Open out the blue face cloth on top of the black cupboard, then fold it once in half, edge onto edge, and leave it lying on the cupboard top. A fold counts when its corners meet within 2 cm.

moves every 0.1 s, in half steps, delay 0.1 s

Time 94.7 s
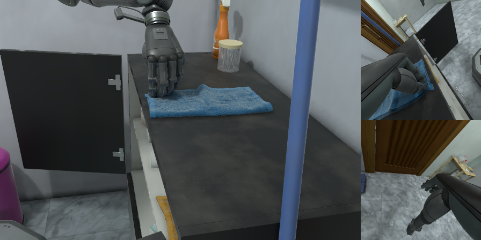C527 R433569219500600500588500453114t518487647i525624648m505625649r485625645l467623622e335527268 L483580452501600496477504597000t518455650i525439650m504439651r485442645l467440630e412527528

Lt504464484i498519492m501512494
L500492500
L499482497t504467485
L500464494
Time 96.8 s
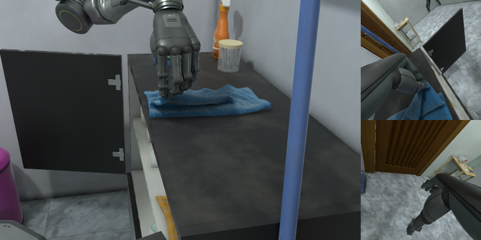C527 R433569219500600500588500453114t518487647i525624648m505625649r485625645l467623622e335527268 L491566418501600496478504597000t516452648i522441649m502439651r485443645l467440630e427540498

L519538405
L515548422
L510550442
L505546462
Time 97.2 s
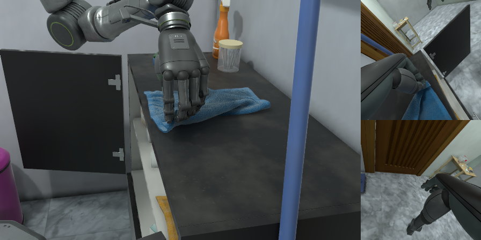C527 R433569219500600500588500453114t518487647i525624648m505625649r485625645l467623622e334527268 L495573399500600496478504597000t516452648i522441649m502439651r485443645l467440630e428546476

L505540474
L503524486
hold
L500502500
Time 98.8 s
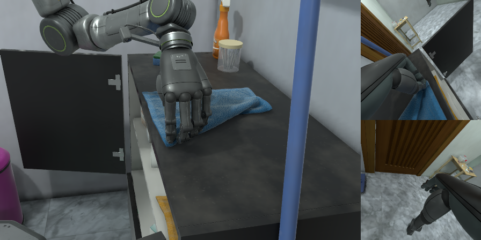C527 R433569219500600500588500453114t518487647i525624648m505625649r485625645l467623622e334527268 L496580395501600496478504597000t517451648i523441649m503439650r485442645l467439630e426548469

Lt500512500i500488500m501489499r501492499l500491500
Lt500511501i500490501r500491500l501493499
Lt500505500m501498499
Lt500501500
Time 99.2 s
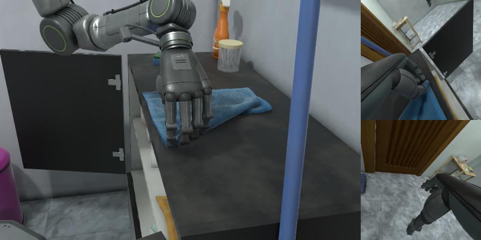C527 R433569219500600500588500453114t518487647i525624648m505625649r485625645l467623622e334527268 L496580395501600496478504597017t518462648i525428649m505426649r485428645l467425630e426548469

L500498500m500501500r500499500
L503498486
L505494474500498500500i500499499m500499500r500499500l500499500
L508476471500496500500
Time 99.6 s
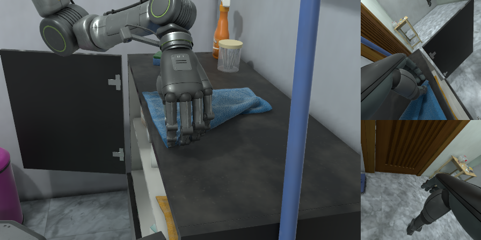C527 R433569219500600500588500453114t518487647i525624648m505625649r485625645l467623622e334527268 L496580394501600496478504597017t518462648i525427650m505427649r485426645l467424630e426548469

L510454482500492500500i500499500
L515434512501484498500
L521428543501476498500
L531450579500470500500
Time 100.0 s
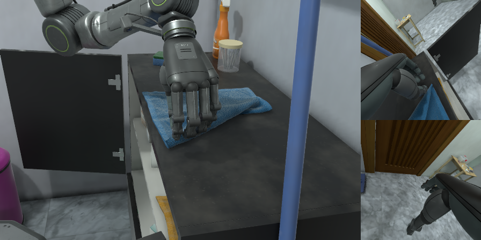C527 R433570219500600500588500453114t518487647i525624648m505625649r485625645l467623622e334527268 L498573391501600496473504596019t518462648i525426649m505426649r485425645l467423630e429547465

L540478603500466500500
L545500618500462500500
L548506623500462500500
L548506621500462500500
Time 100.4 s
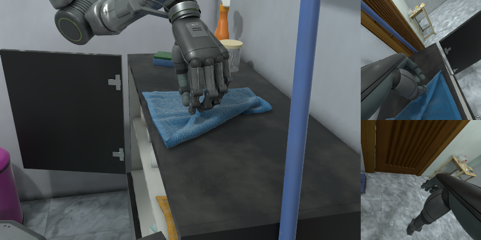C527 R433569219500600500588500453114t518487647i525624648m505625649r485625645l467623622e334527268 L506568409502600497452504588019t518462648i525426649m505426649r485425645l467423630e432543481

L546506620500462500500
L547506619500462500500
L547506619500462500500
L546506616501464498500
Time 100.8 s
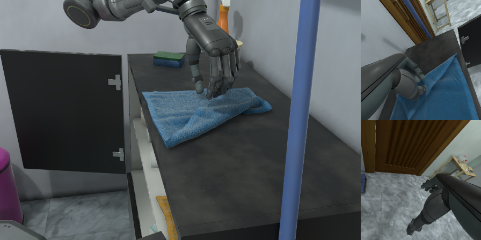C527 R433569219500600500588500453114t518487647i525624648m505625649r485625645l467623622e334527268 L513569427502600497435504576019t518462648i525426649m505426649r485425645l467423630e432537500

L541504606501466498500
L533504588503472499500
L524502564503480499500
L513502536
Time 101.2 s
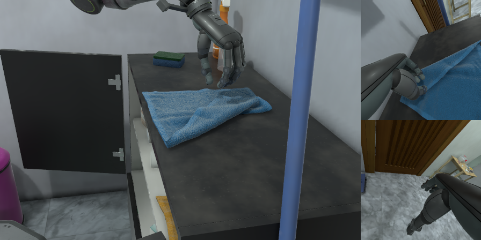C527 R433569219500600500588500453114t518487647i525624648m505625649r485625645l467623622e335527268 L522570448503600498420504560019t518462648i525426649m505426649r485425645l467423630e432529514

hold
L499498504500498500500
hold
hold
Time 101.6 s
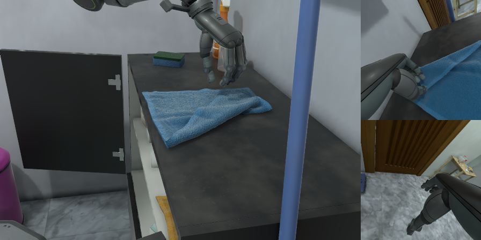C527 R433569219500600500588500453114t518487647i525624648m505625649r485625645l467623622e335527268 L523570451503600498418504557019t518462648i525426649m505426649r485425645l467423630e432527516

L506502500500496500500
L515510501500490500500
L523520502500482500500
L528528504500478500500
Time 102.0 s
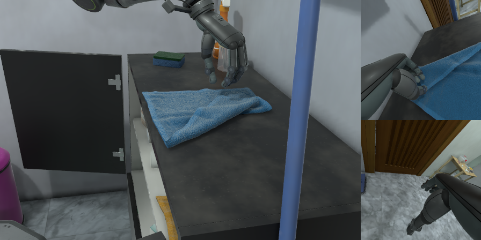C527 R433569219500600500588500453114t518487647i525624648m505625649r485625645l467623622e335527268 L525571451503600498416503554019t518462648i525426649m505426649r485425645l467423630e432528515

L522534504500482500500
L516538503
L506536502
L502528501501498498500
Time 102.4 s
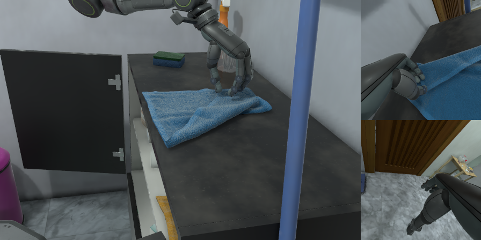C527 R433569219500600500588500453114t518487647i525624648m505625649r485625645l467623622e335527268 L528578451502600498411503546019t518462648i525426649m505426649r485425645l467423630e432531511

L499516502
hold
hold
Lt500501500
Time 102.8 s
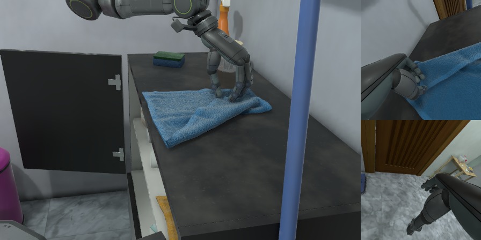C527 R433569219500600500588500453114t518487647i525624648m505625649r485625645l467623622e334527268 L529581451503600499411504545018t518462648i525426649m505426649r485425645l467423630e431532509

hold
hold
hold
Lt500501501
L498498499
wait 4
Lt500497500i500502500m500501501r500502500l500501500
Lt500494500i500505500m500504501r500506500l500504500
Lt500494500i500505500m500505500
Lt500494500i500506500m500506500r500506500l500504500
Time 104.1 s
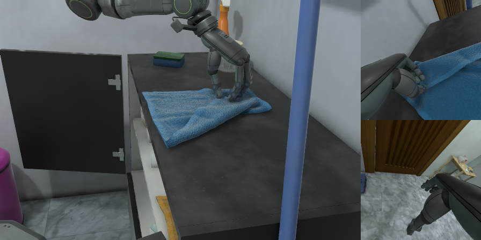C527 R433569219500600500588500453114t518487647i525624648m505625649r485625645l467623622e335527268 L529581451503600499411504545013t518459649i525429649m505428650r485429645l467425630e431533509

Lt500494500i500506500m500506500r500506500l500504500
Lt500494500i500506500m500506500r500506500l500504500
Lt500493499i500507499m500506499r500506500l500504500
Lt500492499i500507499m500506499r500506500l500504500
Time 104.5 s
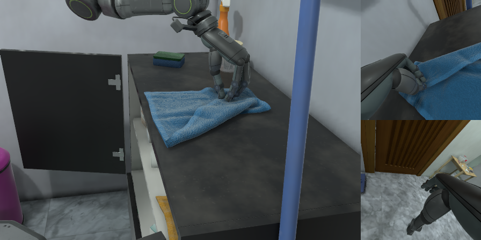C527 R433569219500600500588500453114t518487647i525624648m505625649r485625645l467623622e335527268 L529581451503600499411504545000t518453649i525436650m505435650r485436645l467430630e431533509

Lt500493499i500507499m500506500r500505500l500504500
Lm500505500l501505500
Lt501490497i499506498m500502499l501506500
Lt502478492i499511496m501505496l500505500
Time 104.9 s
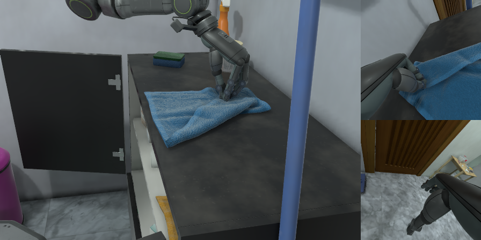C527 R433569219500600500588500453114t518487647i525624648m505625649r485625645l467623622e335527268 L529581451503600499411504545000t517451649i525441649m505440650r485442645l467436630e431533509

Lt504467486i498516493m501508495
Lt505465484i498518492m501510495
L498498499t505466485
L498490499
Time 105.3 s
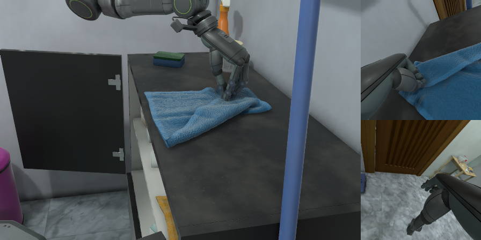C527 R433569219500600500588500453114t518487647i525624648m505625649r485625645l467623622e335527268 L529581451503600499411504545000t515447648i524439650m505441649r485442645l467440630e431533509

L501480498m500508496
L503464497
L505454493
L502462494
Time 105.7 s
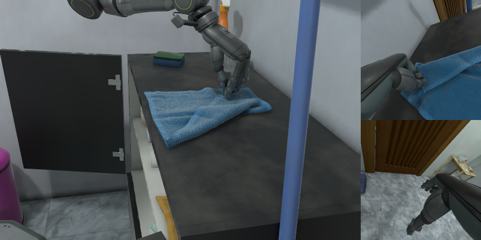C527 R433569219500600500588500453114t518487647i525624648m505625649r485625645l467623622e335527268 L529578451503600499411504545000t516446648i525438650m504440649r485442645l467440630e432532509

L501478498
hold
Lt502504500i500501499m501499500r500497500l501496500
hold
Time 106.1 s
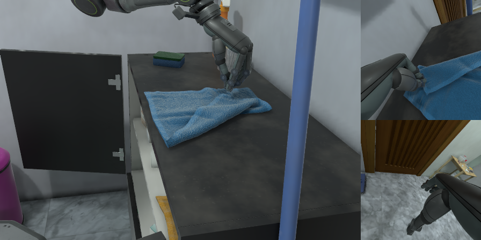C527 R433569219500600500588500453114t518487647i525624648m505625649r485625645l467623622e335527268 L530573450503600499411504545000t516446648i525438650m504441649r485442645l467440630e434530510

Ll500497500
Lt502489496i499507497m500502498
Lt502486495i499508497m500503498
Lt502491497i499506498m500502499
Lt501498499i500502499m500500501
Li500502499
hold
Lm500501499
hold
Lm500500499r500499500
L499502502t501503500i500497500m500495500r500494500l500495501
L499506502t501511500i501488501m500489500r500492499l500491500
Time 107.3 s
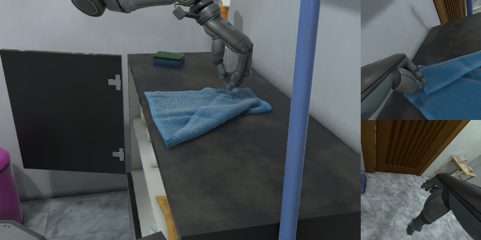C527 R433569219500600500588500453114t518487647i525624648m505625649r485625645l467623622e334527268 L530573450503600499411504545000t517449647i525438649m504440649r485439645l467436630e434530510

L499510504t501514501i501488501m500492500r501492499l502492500
L499514504t500511500i500491500m500491500r500491500l500493500
L499522504t500505500l500494500
L497528501m500496501
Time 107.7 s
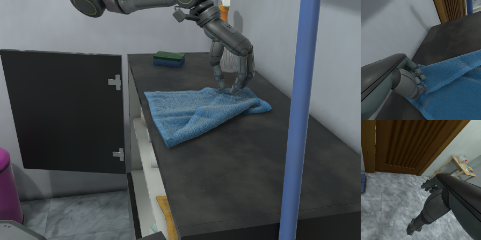C527 R433569219500600500588500453114t518487647i525624648m505625649r485625645l467623622e334527268 L530575450503600499411504545017t517462648i526426650m504430648r485429644l468427630e434531510

L497530501i499500500
L497524501
hold
hold
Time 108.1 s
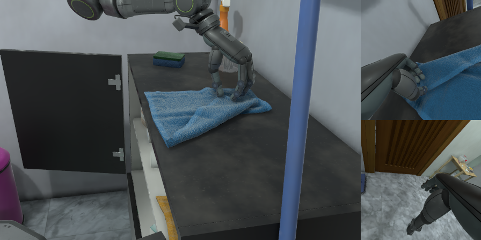C527 R433569219500600500588500453114t518487647i525624648m505625649r485625645l467623622e335527268 L530580451503600499411503545021t518464648i525425650m504425649r485425645l468423630e432532508

hold
hold
Lt501499501
hold
hold
Li500501499
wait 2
Lt500500499
Li500500501
hold
Lt500497500i500501500m500504500r500503500l500502500
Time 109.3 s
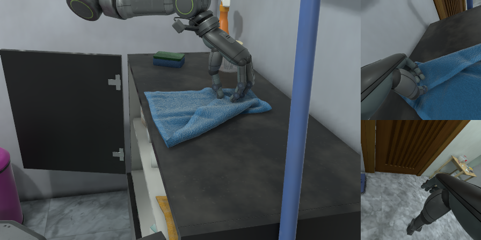C527 R433569219500600500588500453114t518487647i525624648m505625649r485625645l467623622e335527268 L530581451503600499411503545019t518462648i525426649m504425649r485425645l468423630e432533508

Li500504500m500506500r500505500l500505500
Lt500496501i500506500m500506500r500505500
Lt500496500m500506499r500505500l500505500
Lt500495500i500506500m500506500r500505500l500505500
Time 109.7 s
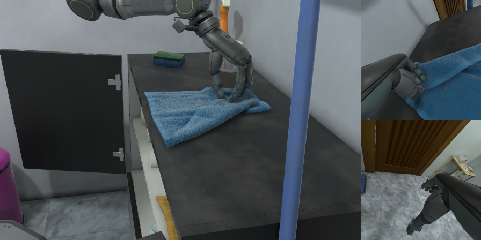C527 R433569219500600500588500453114t518487647i525624648m505625649r485625645l467623622e335527268 L530581451503600499411504545011t518460648i525430650m504431650r485430645l467427630e432533508

Lt500494500i500506500m500506500r500505500l500505500
Lt500494500i500507500m500506500r500506500l500505500
Lt500494499i500508499m500506499r500506500l500505500
Lt500493499i500508498m500506499r500506500l500505500
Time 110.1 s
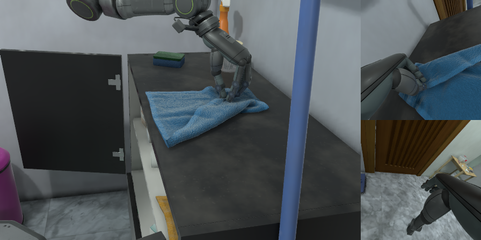C527 R433569219500600500588500453114t518487647i525624648m505625649r485625645l467623622e335527268 L530581451503600499411504545000t518454649i525436650m504438650r485437645l467434630e432533508

Lr500505500l500505500
Lt500494498m501502499l500504500
Lt501481493i499511496m501506497
Lt503470487i498517493m501509495
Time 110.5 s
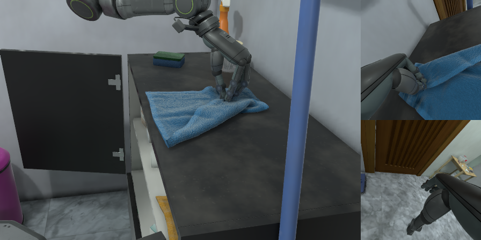C527 R433569219500600500588500453114t518487647i525624648m505625649r485625645l467623622e335527268 L530581451503600499411504545000t518454649i525439650m504441650r485443645l467440630e432533508

Lt503467485i498519492m501510495
L500496500
L501488498
L503476497
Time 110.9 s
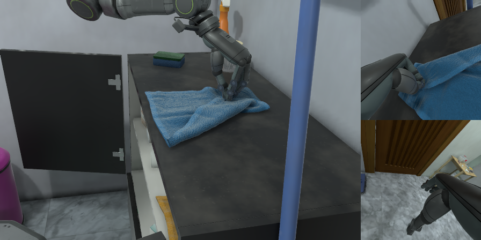C527 R433569219500600500588500453114t518487647i525624648m505625649r485625645l467623622e335527268 L530580451503600499411503545000t516448647i520438650m505444648r485443645l467440630e432533508

L504460495
L504454495t506472487
L501466496
hold
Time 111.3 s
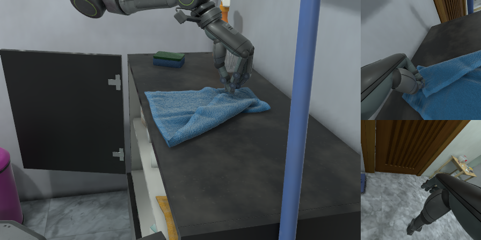C527 R433569219500600500588500453114t518487647i525624648m505625649r485625645l467623622e335527268 L531574450503600499411504545000t516448647i520438650m505444648r485443645l467440630e434531509

hold
Lt503497499i505504498m500497500r500496500l500496500
hold
Lt502493498i503507497m500499499
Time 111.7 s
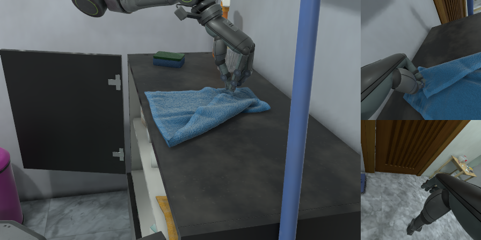C527 R433569219500600500588500453114t518487647i525624648m505625649r485625645l467623622e334527268 L531573450503600499411503545000t517448647i523437650m505442648r485441645l467438630e435530509

Lt503477490i499516493m501504497
Lt503479491i498515494m501503498r500498500l500499500
L496502505t502494496i499505498m500496500r500494500l500494500
L494506506t500513500i500490501m500493499r501492499l500491500
L493508508t500521501i501487500m499486501r500487500l500488500
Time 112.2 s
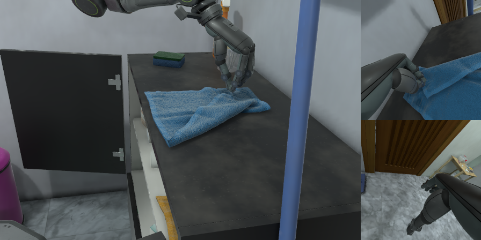C527 R433569219500600500588500453114t518487647i525624648m505625649r485625645l467623622e334527268 L531573450503600499411504545000t517445646i525436650m505441648r485438645l467436630e435530509

L493512508t499520502i501488501m500490501r500491500
L493518508i500493500m500489502r500493500l500494500
L494526506t500504501i500498499m500494501r500497500
L494530504t501500501i499500499
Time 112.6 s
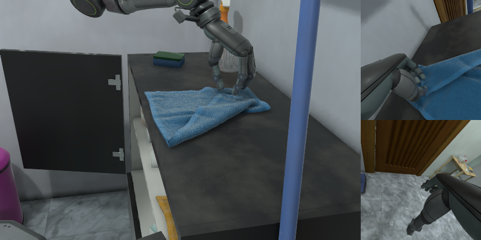C527 R433569219500600500588500453114t518487647i525624648m505625649r485625645l467623622e334527268 L530576451503600499411503545023t517465647i526423651m505427649r485425645l467422630e433531510

L497526501
L497516501
Lt500499500i500501500m500501500
hold
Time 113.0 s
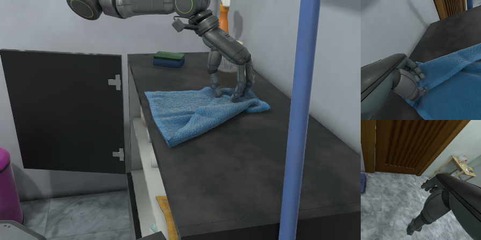C527 R433569219500600500588500453114t518487647i525624648m505625649r485625645l467623622e334527268 L529580451503600499411503545025t518466648i525423650m504423649r485423645l467421630e432532509

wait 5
Lt500498500i500503500m500503500r500502500l500502500
Lt500495500i500506500m500506500r500505500l500505500
Li500507500l500505500
Lt500495500i500507500m500506500r500505500l501506500
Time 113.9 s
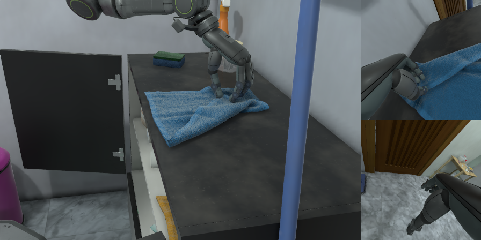C527 R433569219500600500588500453114t518487647i525624648m505625649r485625645l467623622e335527268 L529581451503600499411504545017t518463648i525427650m504428650r485427645l467425630e432532508

Lt500495500i500507500m500506500r500505500l501506500
Lt500495500i500507500m500506500r500505500l500505500
Lt500495500i500508499m500506499r500505500l500505500
Lt500494499i500508498m500507499r500505500l500505500
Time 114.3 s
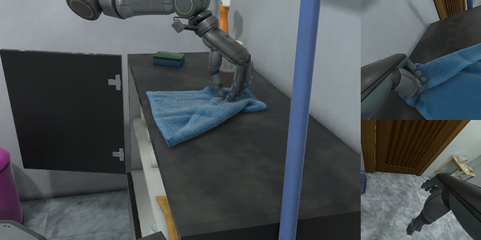C527 R433569219500600500588500453114t518487647i525624648m505625649r485625645l467623622e335527268 L529581451503600499411504545007t518458648i525434650m504434650r485432645l467431630e432532508

Lt500494499i500507498m500506499r500505500l500505500
Lt500493500m500506500r500505500l500506500
Lt501491498i499504499m501502499r500506500l500505500
Lt502479493i498511496m501506497
